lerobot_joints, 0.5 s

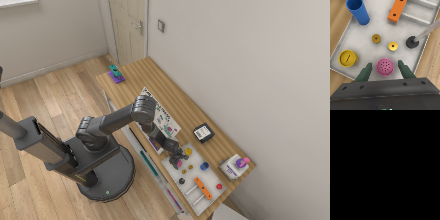R joints 43 55 98 -66 10 -95, 442 -442 812, 18 -38 -91, -90 -43 0, 74. Torso joints 462. Base. Camera 73 -548 1928, 42 38 -83, 78 -61 11
{"j1.pos": 43.1, "j2.pos": 54.6, "j3.pos": 98.4, "j4.pos": -66.0, "j5.pos": 9.7, "j6.pos": -95.0, "grip.pos": 67, "t1.pos": 461.9, "forward.pos": 0.0, "left.pos": 0.0, "turn_left.pos": 0.0}

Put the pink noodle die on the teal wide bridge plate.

{"j1.pos": 45.1, "j2.pos": 56.6, "j3.pos": 98.6, "j4.pos": -81.3, "j5.pos": 8.2, "j6.pos": -81.2, "grip.pos": 67, "t1.pos": 462.0, "forward.pos": 0.2, "left.pos": 0.2, "turn_left.pos": 0.0}
